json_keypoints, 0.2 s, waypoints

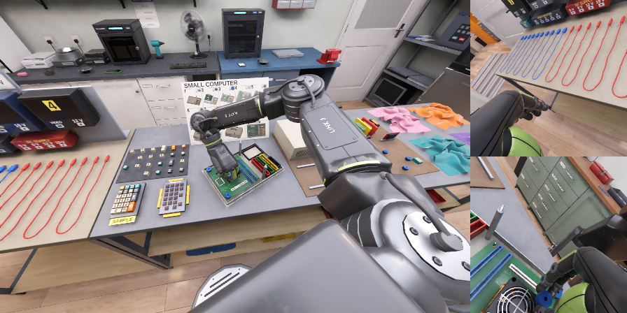R 413 -182 81, 0 0 -100, -98 -21 0, 12, tips 15 30 124, 25 56 126, 6 57 125, -10 42 56, -22 42 51. L 349 469 220, 0 0 -100, -82 -57 0, 96, tips 15 12 123, 21 -106 124, 4 -106 125, -13 -107 122, -28 -104 102. Base. Head -28 48. Camera 92 -36 574, 59 -32 -74, -47 -88 0
{"right": {"points": [412.7, -181.7, 201.0, 428.9, -178.6, 81.0, 397.3, -185.5, 80.9], "thumb": [14.6, 29.6, 124.2], "index": [25.0, 56.5, 126.0], "middle": [6.5, 57.4, 125.3], "ring": [-9.9, 42.2, 56.2], "little": [-21.6, 41.5, 50.9]}, "left": {"points": [349.3, 469.8, 339.8, 301.1, 436.5, 220.0, 396.6, 502.3, 219.5], "thumb": [15.1, 12.0, 123.1], "index": [21.1, -105.7, 124.2], "middle": [4.0, -106.2, 125.3], "ring": [-12.5, -106.9, 121.5], "little": [-28.1, -104.4, 102.2]}, "base": [0.0, 0.0, 0.000], "head": [-0.490, 0.837]}

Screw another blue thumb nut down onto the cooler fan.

{"right": {"points": [413.2, -180.2, 201.0, 423.0, -183.2, 81.0, 403.4, -178.5, 81.0], "thumb": [18.0, 46.5, 119.2], "index": [21.0, 43.5, 121.0], "middle": [5.7, 49.5, 121.2], "ring": [-10.0, 42.5, 56.1], "little": [-21.3, 41.5, 50.8]}, "left": {"points": [349.3, 470.1, 339.3, 301.1, 436.9, 219.6, 396.6, 502.7, 219.1]}, "base": [0.1, 0.0, 0.000]}
